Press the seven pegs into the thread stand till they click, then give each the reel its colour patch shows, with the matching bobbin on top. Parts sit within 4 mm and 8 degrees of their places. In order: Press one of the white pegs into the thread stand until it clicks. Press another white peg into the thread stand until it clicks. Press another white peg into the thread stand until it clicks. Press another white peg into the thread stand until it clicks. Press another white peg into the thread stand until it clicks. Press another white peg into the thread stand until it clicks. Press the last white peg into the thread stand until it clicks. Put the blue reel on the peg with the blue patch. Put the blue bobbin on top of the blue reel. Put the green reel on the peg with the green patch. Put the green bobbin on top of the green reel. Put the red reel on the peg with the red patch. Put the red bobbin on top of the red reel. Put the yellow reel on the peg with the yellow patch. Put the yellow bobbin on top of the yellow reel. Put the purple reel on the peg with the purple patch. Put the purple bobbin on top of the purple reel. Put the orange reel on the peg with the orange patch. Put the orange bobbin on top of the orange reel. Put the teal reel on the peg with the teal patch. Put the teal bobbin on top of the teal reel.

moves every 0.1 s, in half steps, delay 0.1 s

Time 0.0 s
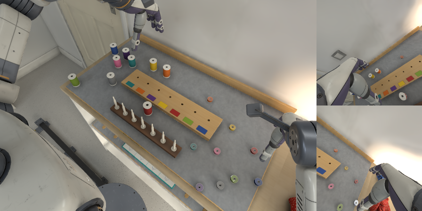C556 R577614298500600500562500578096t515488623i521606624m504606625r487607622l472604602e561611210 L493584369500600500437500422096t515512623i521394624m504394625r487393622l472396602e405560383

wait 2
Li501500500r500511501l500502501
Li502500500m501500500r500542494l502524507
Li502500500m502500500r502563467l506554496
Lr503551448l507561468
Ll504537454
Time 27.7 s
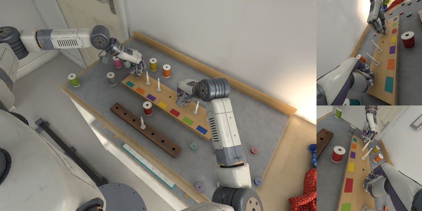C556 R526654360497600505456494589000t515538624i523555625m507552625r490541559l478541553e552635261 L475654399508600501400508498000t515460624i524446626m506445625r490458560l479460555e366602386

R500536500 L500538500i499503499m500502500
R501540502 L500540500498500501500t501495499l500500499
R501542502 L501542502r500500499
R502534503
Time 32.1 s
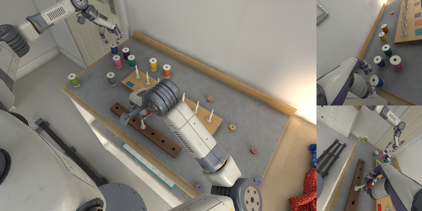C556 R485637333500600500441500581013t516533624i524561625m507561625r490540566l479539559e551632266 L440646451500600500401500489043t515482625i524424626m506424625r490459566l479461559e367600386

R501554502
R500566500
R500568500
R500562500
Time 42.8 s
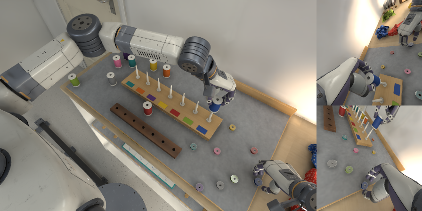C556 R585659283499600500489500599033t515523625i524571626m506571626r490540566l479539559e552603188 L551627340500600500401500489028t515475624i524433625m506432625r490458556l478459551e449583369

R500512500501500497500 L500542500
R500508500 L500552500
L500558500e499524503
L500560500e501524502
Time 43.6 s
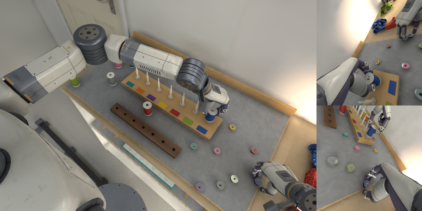C556 R585662283501600500489500599033t515523625i524571626m506571626r490540566l479539559e552603188 L551645340500600499401499489028t515475624i524433625m506432625r490458556l478459551e450591369

hold
L500502500
hold
Lt500488497r500499500
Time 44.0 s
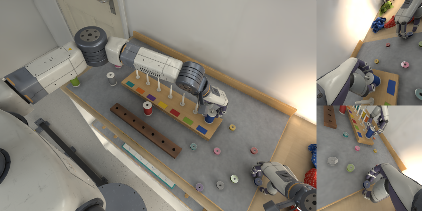C556 R585662283501600500489500599033t515523625i524571626m506571626r490540566l479539559e552603188 L551647340500600499401500489028t515475624i524433625m506432625r490458556l478459551e450593369

hold
Rt500506500i500494500m500495500 Lt500494499i499503500m500502500
L500500500t501500500i500500501m500501500r500501500
Ri500493500m500494500 L500498500t501502500i500498500m500498500
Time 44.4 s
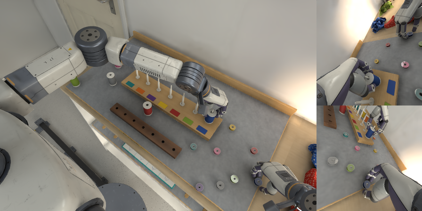C556 R585662283501600500489500599027t515526625i524568626m506568626r490540566l479539559e552603188 L551647340500600499401500489029t515475624i524433626m506432625r490457556l478459551e450593369

Rt500505500i500493500m500494500 Lt500504500i500496500m500496500
Rt500504500i500493500m500494500 L500490500t500507500i500491499m500492500r500501502l500501501
Rt500500499i500498500m500494500 L500478500t500505500i500493499m500494500r500501504l501503503
Rt501505499i499497499m500498499 L497458502t500503500m500497500l501502505
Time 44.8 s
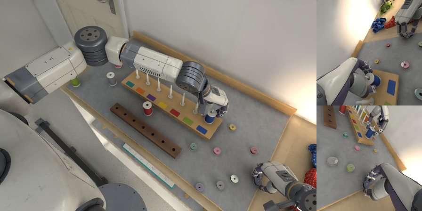C556 R585662283501600500489500599018t515528625i525562626m506562626r490540566l479539559e552603188 L551646340500600499401499489040t515481625i524426626m506426625r490459557l478459552e450592369

R500502500t501510497i499495498m500498498r500500499l500500499 L489438505r500501506
R499494503t501512497i499495498r500500497l500500497 L469432511r500501505e468458521
R495480508m500497498l501500497 L442438521r500501504l500499503e451458534
R487466520t501509498r500500497 L417454530r500500502e425466549
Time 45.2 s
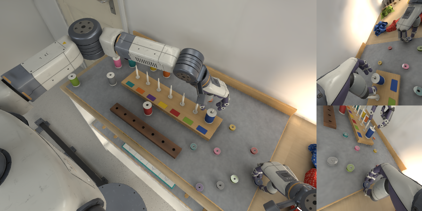C556 R585662283500600500489500599017t514530624i524562626m506562625r490540564l479539557e552603188 L547635341500600499401500489044t515483625i524424625m506424625r490460564l479461556e447587371

R476458537i499494498r500500497l501501498 L400470537r500500502l500500502
R467460555t502509498l500500498 L390488540l500500502
R461460568t502510498r500500497l500500498 L387500543
R456462576m500496499l500500498 L389506542
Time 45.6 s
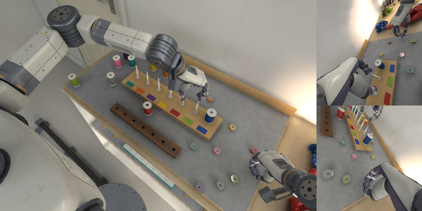C556 R580654291501600500489500599017t515530624i525561626m506562625r490540561l479540555e553608191 L528630348500600500401500489044t515483625i524424625m506424625r490460566l478461559e431583381

R455462577r500501497l500501498 L388512540e385504537
R453464578t502511497l500501498e522542574 L386512541e383504529
R453464578i498494498e521534580 L386512541e380506521
R453464578r499501498l500501499e519528583 L389510542e379512512
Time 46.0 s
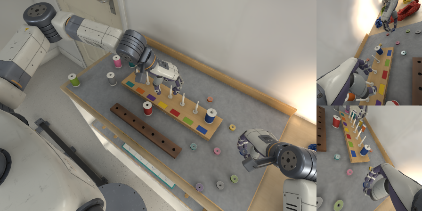C556 R572647306500600500489500599017t515530624i525562626m507562625r490541558l479540552e557618204 L506632356500600500401500489044t515483625i524424625m506424625r490460566l478460560e409584389

R453464578i498493498l500501499 L390512540e375514505
R453464578m499495498r499501499 L388512540e372512495
R453464578t501511497r500502499 L388512540
R455464577 L388512540
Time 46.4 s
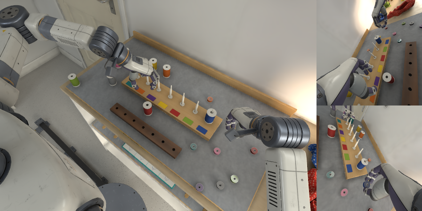C556 R563640321500600500489500599017t515530624i524562626m506562625r490542556l478541551e560623220 L484634364500600499401500489044t515483625i524424625m506424625r490460566l478460560e385586390

R455466574t501512497 L388512540500500500500
R458472568i499492498 L388512540
R464480559 L389510542
R475494545 L386510541
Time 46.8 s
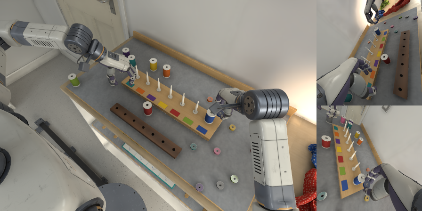C556 R554634335501600500489500599016t514530624i524562626m506562625r490543556l478541551e561624237 L463636372500600500401500489044t515483625i524424625m506424625r490460566l478460560e360590384

R483504528 L388510540
R491510515 L389510539501500502500
R496506505 L390510540
L389512542
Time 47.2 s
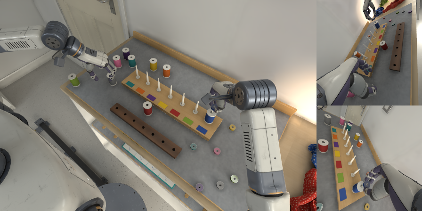C556 R551634340501600500489500599016t514530624i524562626m506562625r490543556l478541551e560624244 L441638380500600500401500489044t515483625i524424625m506424625r490460566l478460560e338593370

L387512543
L386512541e437510414
Re499504503 L388512540e449514421
L394512538e460514431
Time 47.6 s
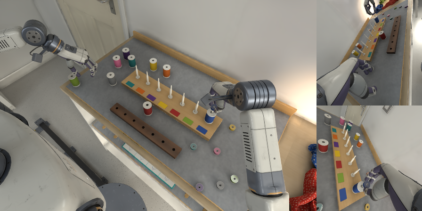C556 R551635340501600500489500599016t514530624i524562626m506562625r490543556l478541551e560625244 L419640388500600500401500488044t515483625i524424625m506424625r490460566l478460560e323595353

L408516534e471510445
L428522525
L453526516
L476522511
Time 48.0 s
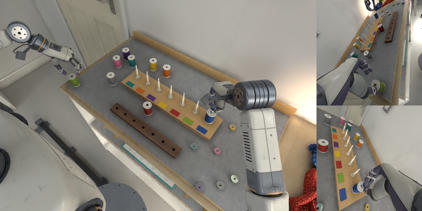C556 R551634340501600500489500599016t514530624i524562626m506562625r490543556l478541551e560625245 L403643393500600500401500489044t515483625i524424625m506424625r490460566l478460560e316597342

hold
hold
hold
hold
R501506502499498503500 L499512498
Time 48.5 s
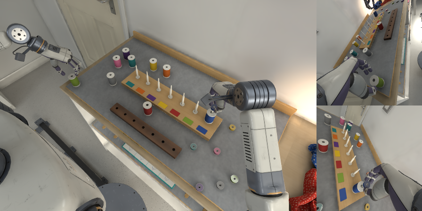C556 R551634340501600500489500599016t514530624i524562626m506562625r490543556l478541551e560625244 L400646395500600500401500489044t515483625i524424625m506424625r490460566l478460560e316597340

R501514502501498504500 L499524498
R501524502501500504500 L500534500
R500526500 L500536500
R502524499 L500528500
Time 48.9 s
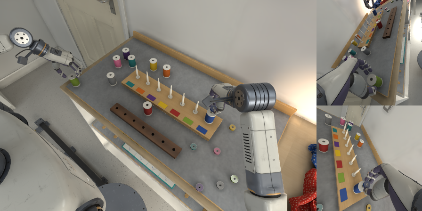C556 R551637340498600500489499599016t514530624i524562626m506562625r490543556l478541551e560626244 L400650394500600500401500489044t515483625i524424625m506424625r490460566l478460560e316597340

R499522498 L500522500
R500516500
R500510500 L500504500
R500506500
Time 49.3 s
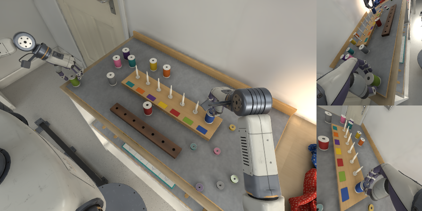C556 R551641340498600500489499599016t514530624i524562626m506562625r490543556l478541551e559628243 L400654394500600500401500489044t515483625i524424625m506424625r490460566l478460560e316596341

hold
hold
R500500500t501506499i499496499m500498499 Lt500495500i499504500m500505500
Rt501500500i500499500m500500501
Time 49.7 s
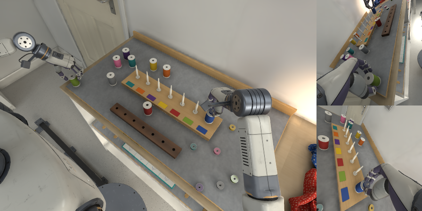C556 R551642340498600500489499599016t514530624i524562626m506562625r490543556l478541551e559628242 L400654394500600500401500489044t515483625i524424625m506425625r490460566l478460560e316596341

R500498500t500498500i500502500m500502500 Lt500495500i500504500m500505500
R500498500t500496500i500504500m500504500 Lt500495500i500504500m500505500
R500490500t500493499i500510499m500509499r500499502l500499501 Lm500505500
R502478499i499509499r500496504l501497503 Lt499500500i500504501m500505500
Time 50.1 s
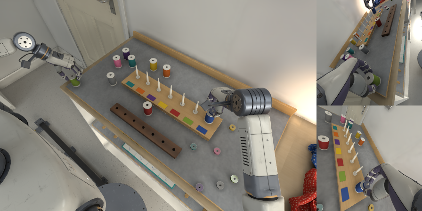C556 R551641340498600500489500599021t514528625i525564626m506564625r490543556l478541551e559628242 L400654394500600500401500489033t515477625i524429625m506430625r490460566l478460560e316596341

R503466491t501497500i499505500m501504500r500499505l501498505 Lt500501500i500504501m500499500
R506462480i499500500r500499503 L502498499i500504500
R509472463r500501505 L509484496i500507500
R514488445t500501500l500500502 L523470492t500494499i500503499m500503499
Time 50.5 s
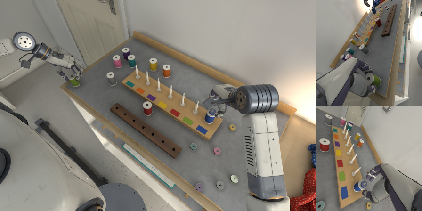C556 R552635338498600500489499599033t515522624i524571626m506570625r490541561l479539556e560626242 L400654394500600500401500489032t515479625i524433626m506431626r490460566l478460560e316596341

R518506429 L551462483t501489498i499504499m500506499r500500498l501500498
R523520418r500500502l500500502 L576466474t501488498r500500497
R523530414 L596470468i499505499m500504499l501500497
R523536414r500499501l500500502e489480392 L607474466500498500500r500500497
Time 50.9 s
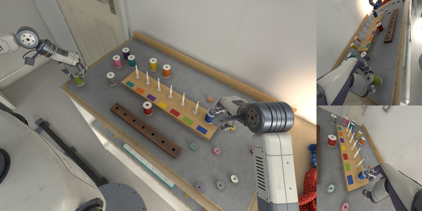C556 R555637324498600501489499599032t515523624i523571625m507570625r490541565l478539558e560625229 L411647391500600500401500489029t515477625i524433626m506433625r490460564l479460558e318596345

R523536414499500498500r500499501 L611476466r500500497l501500498
R523538414 L611476466r500500497l500500498
R523538414 L610476464499498498500
R523540414 L610476464r500500497l500500498
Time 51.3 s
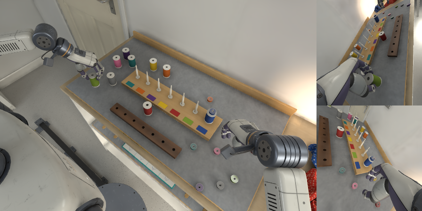C556 R560644307499600500489500599032t515523624i523571625m507570625r490540566l478539560e558620208 L432643384499600500401499488029t515477625i524434626m506433625r490460561l479460555e328594360

R522538416 L612478463499496498500e590486580
R521538422 L610478464r500499498l500499498e600482576
R518538433 L610476464500496500500e608474570
R514536448499500498500 L610476467
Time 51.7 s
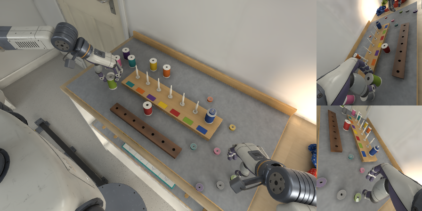C556 R564651291499600500489500599032t515523624i523571625m507570625r490540566l478539560e552603190 L454638377500600500401500486029t515477625i524434626m506433625r490460558l479460553e345592375

R509532466 L611476466r500499499l500499499
R507526481 L611478466500498500500
L610478464
R501506497 L612474463501496497500r499499499
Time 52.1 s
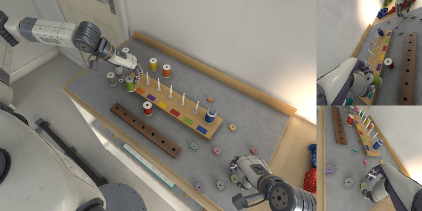C556 R565657285500600500489500599032t515523624i523571625m507570625r490540566l478539560e550590185 L475634371499600500401499484029t515477625i524434626m506433625r490459557l478459552e368588386

L610476464e621474514
L610476464
L610476464500498500500
L610476464
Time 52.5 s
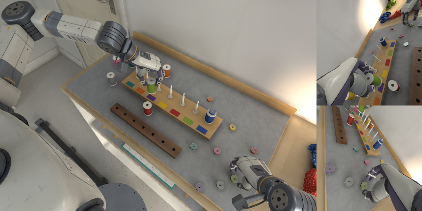C556 R565657285500600500489500599032t515523624i523571625m507570625r490540566l478539560e550590185 L497629363500600500401500483029t515477625i524434626m506433625r490458557l478458552e392583390

L611476466502498499500
L611476466502498499500t502489498i499506498m500505498r500499499l500500499e611478473
L610478464t502490498e609478465
L609480465
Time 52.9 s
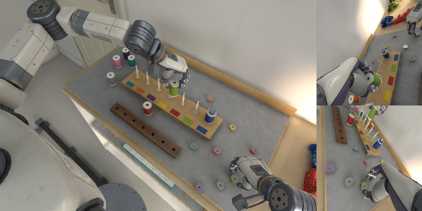C556 R565657285500600500489500599032t515523624i523571625m507570625r490540566l478539560e550590185 L518625357499600500402499481029t515477625i524434626m506433625r490458556l478458551e415580387

L598492467499498498500t501488497
L582504473t501486497i499507498m500505498
L554518484
L530524490t500487497
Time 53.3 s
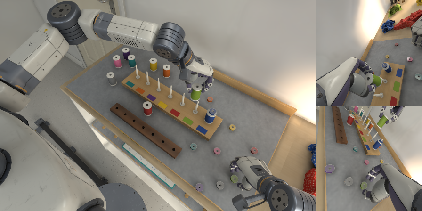C556 R566657285500600500489500599032t515523624i523571625m507570625r490540566l478539560e550590185 L536624351500600499402499481028t516477625i524434625m506433625r490457556l478458551e434579379

L511518498t500491498i499505499m500504499
hold
hold
hold
R500512500 L502506499510500501500
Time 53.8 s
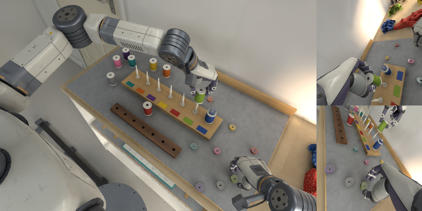C556 R565657285500600500489500599032t515523624i523571625m507570625r490540566l478539560e550590185 L538626350500600499402500481029t515477624i524434626m506433625r490457556l478458551e437581377

R500522500 L503514498517500501500
R500526500 L504522495517500501500
R502518499 L501530497
R500512500 L499540498e503512501
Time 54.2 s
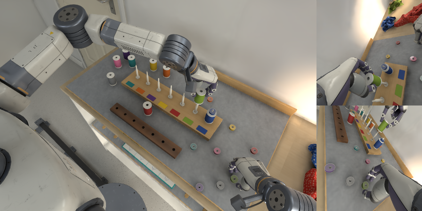C556 R565660285500600500489500599032t515523624i523571625m507570625r490540566l478539560e550592185 L539629350500600507402501480029t515477624i524434626m506433625r490457556l478458551e439580376

R498508501 L498552501e499516503
L501558502
L500560500
L500552500
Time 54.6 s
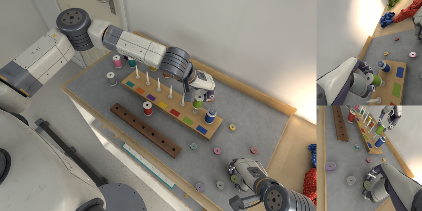C556 R565662285500600500489500599032t515523624i523571625m507570625r490540566l478539560e550593186 L539638350500600509402501480029t515477624i524434626m506433625r490457556l478458551e439583376

L500544500
R500500500 L500528500
L500518500
hold
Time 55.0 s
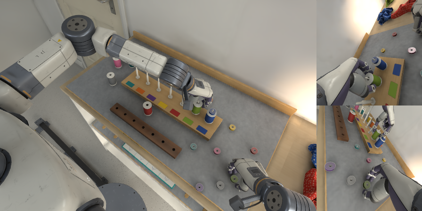C556 R565662285500600500489500599032t515523624i523571625m507570625r490540566l478539560e550593186 L539647350500600508402501480029t515477624i524434626m506433625r490457556l478458551e440588376

hold
Rt500505500i500495500m500495500 Lt500492499i500504499m500503499
L500500500t500497500i500501500m500501500
Ri500495500m500495500 Lt500501500i500499500m500499500
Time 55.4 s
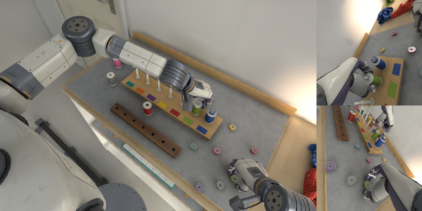C556 R565662285500600500489500599030t515524624i523570625m507569625r490540566l478539560e550593186 L539647350500600509402502480029t515477624i524434626m506433625r490457556l478458551e440589377

Rt500504500i500495500m500495500 L500498500t500503500i500497500m500497500
Rt500504500i500495500m500495500 L500492500t500505500i500495500m500495500
Rt500504500i500495500m500495500 L500480500t500506500i500491500m500492500r500500503l501501504
Rt500502500i500499500m500499500 L498464501t500502500i500493500m500494500r500501504l500501503
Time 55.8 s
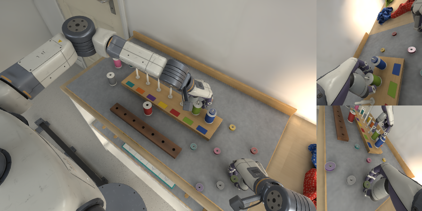C556 R565662285500600500489500599020t515529625i524564626m507563625r490540566l478539560e550593186 L539647350500600508402501480035t515480625i524431626m506430625r490457556l478458551e440588377

R500498500t501506498i500497499m500498499r500500499l501500499 L496452501r500502507l501502506
R499480503t501511497i499496498m499496498r500500497l501500497 L484448501498500501500r500501504l500500503e483468506
R496460512t501512496i499494498m499495497 L471450502498502501500r500499504l500500503e474470512
R487442532t501512497i499493498m500494498r500500497l501500497 L453460504497502499500i500501500r500500502l500500502e457474521
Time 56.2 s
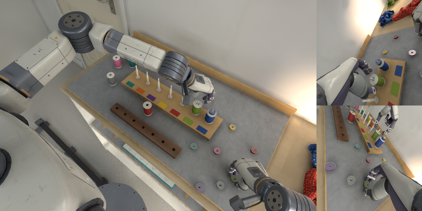C556 R565661285500600500489500599018t515530624i524563626m506562626r490540565l479539558e550593185 L538639350500600508402501480044t515482625i524424626m506424625r490459562l478460556e438584377

R476436554r500500497l501501497 L435476507497504499500r500500502e442482528
R468438576501500502500e525622560 L422492508496504501500
R464444591r500500497l500500498 L414504508496504501500r500501501l501500501
R460452600r500500497l500500498 L412512507494504502500r500501501
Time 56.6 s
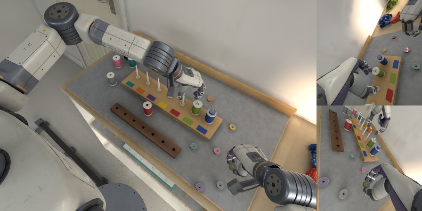C556 R561650294500600500489500599017t515530624i524562625m507561625r490540561l479540555e553606190 L526633351500600507402501483043t515482625i524425626m506424625r490459565l478460558e428580382

R458458604 L410518508494504502500
R456462605 L410522508494506502500r500500501l500501501
R456464605r499501498l500501499 L410526508496506501500
R457464602 L416528507496504501500
